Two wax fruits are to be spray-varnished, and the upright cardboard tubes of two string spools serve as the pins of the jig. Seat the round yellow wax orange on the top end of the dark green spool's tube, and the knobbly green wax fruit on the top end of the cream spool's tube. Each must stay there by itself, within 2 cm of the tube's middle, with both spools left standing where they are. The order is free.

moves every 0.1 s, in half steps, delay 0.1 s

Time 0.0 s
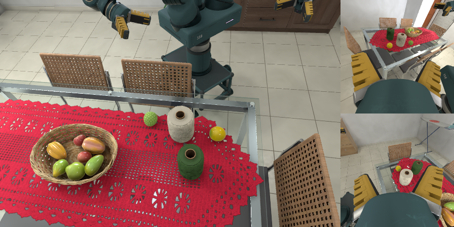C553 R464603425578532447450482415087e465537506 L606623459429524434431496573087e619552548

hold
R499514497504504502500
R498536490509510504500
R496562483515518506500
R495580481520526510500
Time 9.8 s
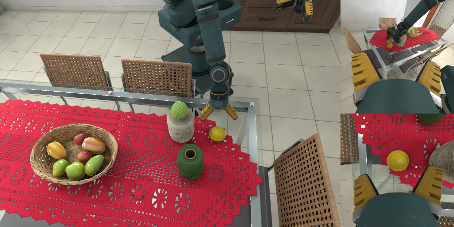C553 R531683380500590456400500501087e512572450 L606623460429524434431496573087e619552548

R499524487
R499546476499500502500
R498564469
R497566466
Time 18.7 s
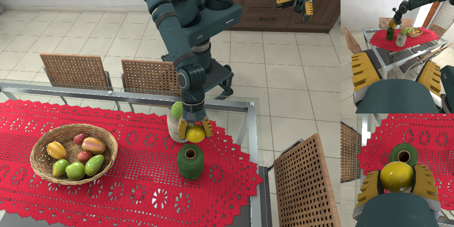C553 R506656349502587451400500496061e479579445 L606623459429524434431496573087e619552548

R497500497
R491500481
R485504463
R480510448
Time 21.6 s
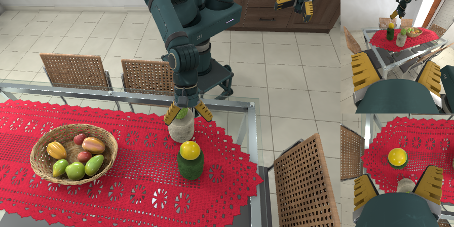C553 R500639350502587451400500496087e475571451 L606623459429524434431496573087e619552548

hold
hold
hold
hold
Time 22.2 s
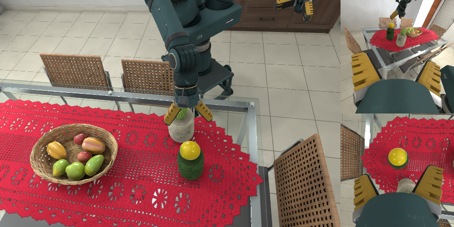C553 R500639350502587452400500496087e476571451 L606623459429524434431496573087e619552548

done
